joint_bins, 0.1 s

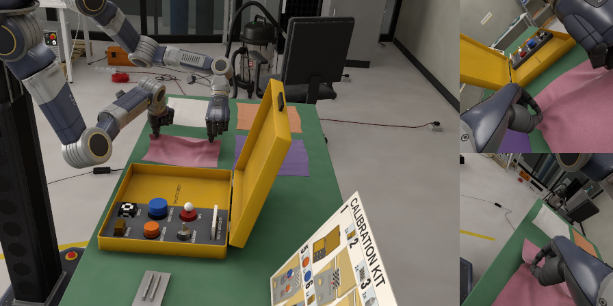R joints -2 30 -69 84 41 -59 -22, 297 181 59, 0 2 -100, 0 100 2, 0, tips 16 42 122, 17 56 124, 7 45 63, -10 43 56, -22 42 51. L joints 49 46 -73 67 82 -78 -82, 483 182 60, 0 -3 -100, 0 100 -3, 0, tips 15 -40 123, 17 -54 124, 7 -45 62, -10 -43 56, -22 -41 51. Torso joints 664. Base. Camera 630 -1131 771, -5 86 -50, 99 9 6

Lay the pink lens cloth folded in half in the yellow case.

128 130 130 134 129 122 131 0 128 128 128 128 128 128 128 128 128 128 128 128 128 128 128 129 130 130 133 129 124 133 0 128 128 128 128 128 128 128 128 128 128 128 128 128 128 128 128 128 128 128
